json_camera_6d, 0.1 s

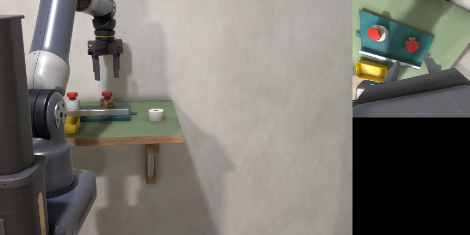R -236 -143 1503, 1 96 27, 76 -18 62, 64. Camera 406, 0 -96 -27
{"arm": {"position": [-0.236, -0.143, 1.503], "rotation": [-0.649, -0.202, 0.734, 0.761, -0.183, 0.622], "gripper": 0.064}}

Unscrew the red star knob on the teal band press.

{"arm": {"position": [-0.243, -0.139, 1.525], "rotation": [-0.250, -0.267, 0.931, 0.968, -0.074, 0.238], "gripper": 0.064}}
